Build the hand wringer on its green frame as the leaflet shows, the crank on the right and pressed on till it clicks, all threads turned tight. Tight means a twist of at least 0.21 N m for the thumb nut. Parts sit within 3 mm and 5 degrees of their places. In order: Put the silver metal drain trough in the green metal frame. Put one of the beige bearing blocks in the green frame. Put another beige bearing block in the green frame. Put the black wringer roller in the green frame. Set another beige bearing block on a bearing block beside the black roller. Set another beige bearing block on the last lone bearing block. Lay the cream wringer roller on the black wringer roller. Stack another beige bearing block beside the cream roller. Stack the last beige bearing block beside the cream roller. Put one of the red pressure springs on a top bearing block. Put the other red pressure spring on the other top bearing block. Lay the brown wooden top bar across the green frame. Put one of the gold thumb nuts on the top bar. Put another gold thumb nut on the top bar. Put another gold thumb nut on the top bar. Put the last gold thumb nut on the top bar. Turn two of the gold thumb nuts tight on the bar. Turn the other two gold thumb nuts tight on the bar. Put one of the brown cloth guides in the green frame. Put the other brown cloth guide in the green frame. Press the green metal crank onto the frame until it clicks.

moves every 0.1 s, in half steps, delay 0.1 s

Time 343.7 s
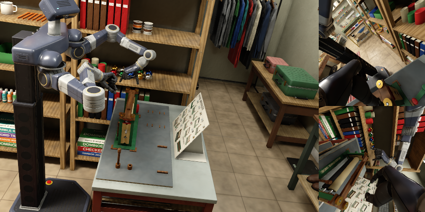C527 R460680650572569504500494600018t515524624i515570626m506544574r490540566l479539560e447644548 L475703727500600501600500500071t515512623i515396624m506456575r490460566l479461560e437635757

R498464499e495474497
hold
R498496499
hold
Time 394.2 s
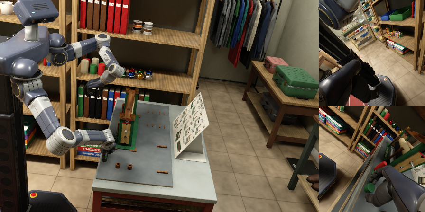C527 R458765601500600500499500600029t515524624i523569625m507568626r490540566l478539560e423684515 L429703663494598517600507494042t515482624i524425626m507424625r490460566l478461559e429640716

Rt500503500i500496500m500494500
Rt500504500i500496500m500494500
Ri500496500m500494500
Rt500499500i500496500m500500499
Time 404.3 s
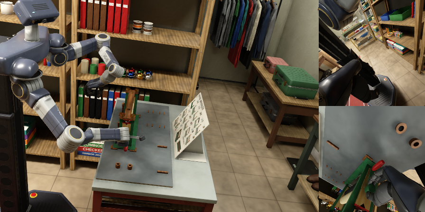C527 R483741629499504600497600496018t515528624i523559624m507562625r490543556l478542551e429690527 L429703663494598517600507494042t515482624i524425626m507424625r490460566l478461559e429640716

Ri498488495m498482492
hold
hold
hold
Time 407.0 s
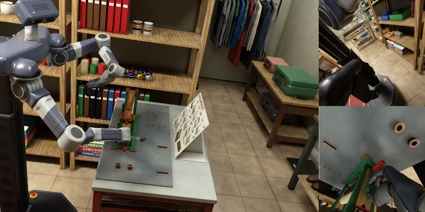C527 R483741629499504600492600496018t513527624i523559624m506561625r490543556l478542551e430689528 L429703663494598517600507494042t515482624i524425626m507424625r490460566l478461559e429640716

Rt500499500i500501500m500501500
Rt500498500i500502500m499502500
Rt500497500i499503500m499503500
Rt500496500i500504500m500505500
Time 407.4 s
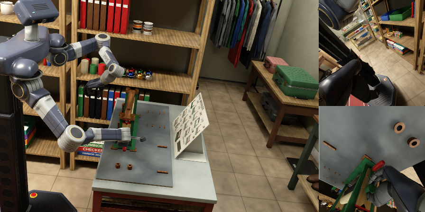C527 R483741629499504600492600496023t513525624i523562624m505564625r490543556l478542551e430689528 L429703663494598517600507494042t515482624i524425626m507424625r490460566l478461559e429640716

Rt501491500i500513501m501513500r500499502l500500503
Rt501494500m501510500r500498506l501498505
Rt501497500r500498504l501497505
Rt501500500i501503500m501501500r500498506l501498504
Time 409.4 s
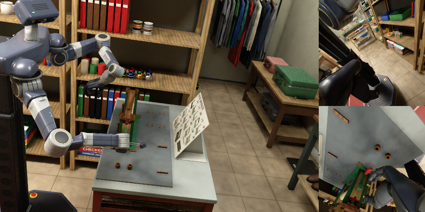C527 R484733603499504600492600496042t515518624i524575625m506575625r490540566l478539559e420686513 L429703663494598517600507494042t515482624i524425626m507424625r490460566l478461559e429640716

hold
hold
hold
hold
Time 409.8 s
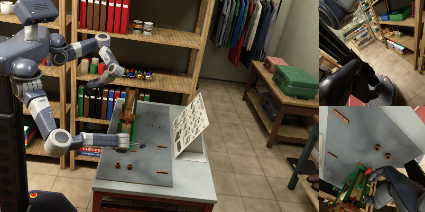C527 R484733603499504600492600496042t515518624i524575625m506575625r490540566l478539559e420686513 L429703663494598517600507494042t515482624i524425626m507424625r490460566l478461559e429640716

done
